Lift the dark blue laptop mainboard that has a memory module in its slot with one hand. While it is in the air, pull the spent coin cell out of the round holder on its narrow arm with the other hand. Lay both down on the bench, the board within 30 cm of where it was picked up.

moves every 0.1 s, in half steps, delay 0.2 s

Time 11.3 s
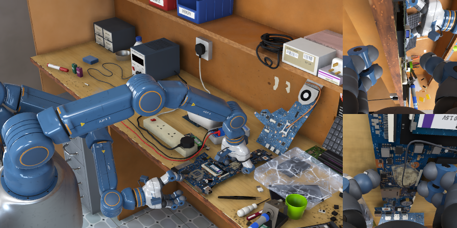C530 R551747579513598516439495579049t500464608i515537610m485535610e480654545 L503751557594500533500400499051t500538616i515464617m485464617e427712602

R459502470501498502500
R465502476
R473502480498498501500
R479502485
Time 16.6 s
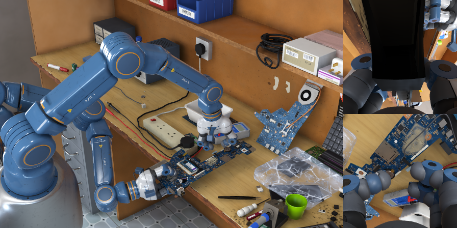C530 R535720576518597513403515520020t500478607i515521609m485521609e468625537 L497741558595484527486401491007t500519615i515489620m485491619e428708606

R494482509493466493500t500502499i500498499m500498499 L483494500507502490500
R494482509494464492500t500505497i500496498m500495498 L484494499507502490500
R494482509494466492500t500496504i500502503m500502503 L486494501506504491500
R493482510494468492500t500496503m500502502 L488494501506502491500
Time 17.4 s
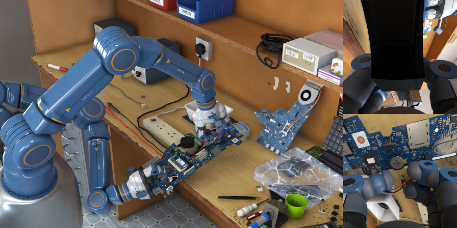C530 R533713580523596513409526468015t500481607i515518609m485518609e466621534 L491739558593470521473405483007t500519615i515489620m485491619e427709607

R498494501499492498500 L497496500502500496500
hold
R499500498500500500500
Li500523483m500519487
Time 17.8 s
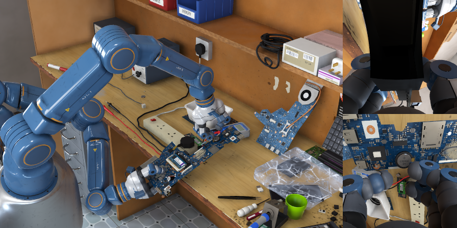C530 R532711581524596514413527459016t500480608i515518609m485518609e465620533 L490739558592467520471406482007t500519615i515489620m485491619e426710607

hold
hold
hold
R499502498502500496500e500498490
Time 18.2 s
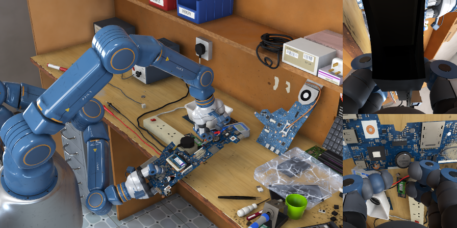C530 R532711581524596514413527459016t500480608i515519609m485518609e465620534 L490739558592467520471406482007t500519615i515489620m485491619e426710607

R496506498503502490500e498496487
R498506497505502489500
R496504498506500491500
R496504498504500492500
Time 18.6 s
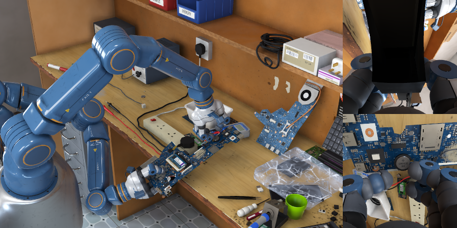C530 R532713581528595515414532460016t500480608i515519609m485518609e465620532 L490739558592467520471406482007t500519615i515489620m485491619e426711608

R496504498503502493500
hold
hold
hold
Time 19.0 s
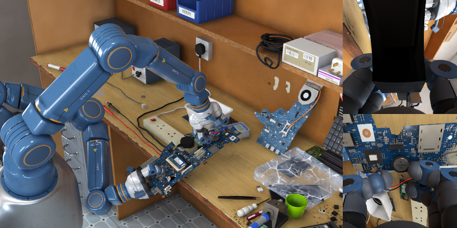C530 R531714580533593518416538461016t500480608i515519609m485518609e464618532 L490739558592467520471406482007t500519615i515489620m485491619e426710608

R501504502498498501500
R502508503
R502510503
R501508502 L497498500
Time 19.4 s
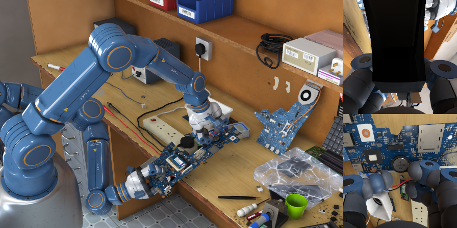C530 R532714581533593517416537460016t500480608i515519609m485518609e464619532 L490739558592467520471406482007t500519615i515489620m485491619e426710608

R502506499 L496500498
L496500498
R500500500 L496500498
Ri500499500
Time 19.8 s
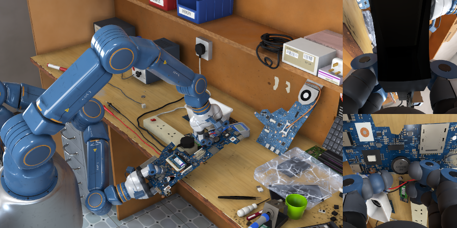C530 R532716581533593517416537460016t500480608i515519609m485518609e465620533 L490739558592467520471406482007t500519615i515489620m485491619e426711607

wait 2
Ri500498499
Ri500497499
L497498500
Ri500497498
Li500524482m501519486
Ri500496498
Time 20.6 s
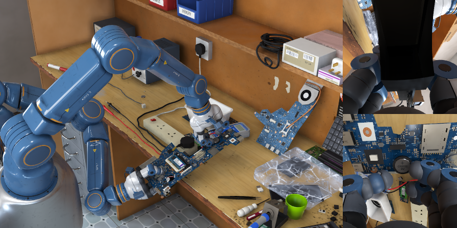C530 R532716581533593517416537460017t500480608i515520610m485518609e465620533 L489739558592468520471406482007t500519615i515489620m485491619e426711608

hold
Ri500496498
hold
L496500498
